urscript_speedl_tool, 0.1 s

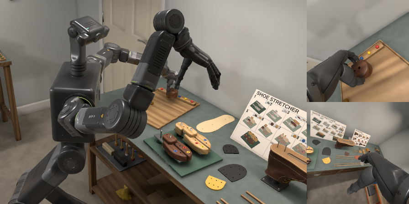R 160 444 972, 0 100 0, 100 0 5, 96, tips 15 -12 123, 21 106 124, 4 106 125, -13 107 122, -28 104 102. L 171 932 1902, 0 100 0, -68 0 -73, 52, tips 15 -13 124, 24 -80 125, 6 -80 125, -10 -40 60, -21 -39 54. Base. Camera 1022, 3 47 88, 100 -6 0

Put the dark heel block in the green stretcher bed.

speedl(in_tool([0.000, 0.000, 0.000, 0.00, 0.00, 0.00]), a=5) # right
rq_move(0) # right
set_thumb([0.000, 0.000, 0.000]) # right
set_index([0.000, 0.000, 0.000]) # right
set_middle([0.000, 0.000, 0.000]) # right
set_ring([0.000, 0.000, 0.000]) # right
set_little([0.000, 0.000, 0.000]) # right
speedl(in_tool([0.096, 0.129, -0.188, 0.00, 0.01, 1.11]), a=5) # left
rq_move(155) # left
set_thumb([0.000, 0.000, 0.000]) # left
set_index([0.000, 0.000, 0.000]) # left
set_middle([0.000, 0.000, 0.000]) # left
set_ring([0.001, -0.009, -0.015]) # left
set_little([-0.003, -0.011, -0.020]) # left
set_base([0.000, 0.000, 0.00])
